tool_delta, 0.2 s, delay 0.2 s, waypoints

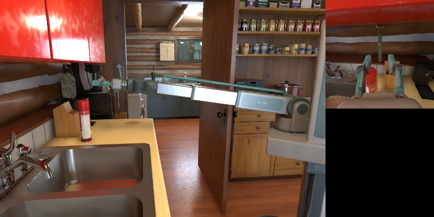R -353 87 1085, -98 -7 -21, -21 -1 98, 45. Base. Camera 1300, 0 20 98, 100 0 0

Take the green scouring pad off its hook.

R502502499497503501500
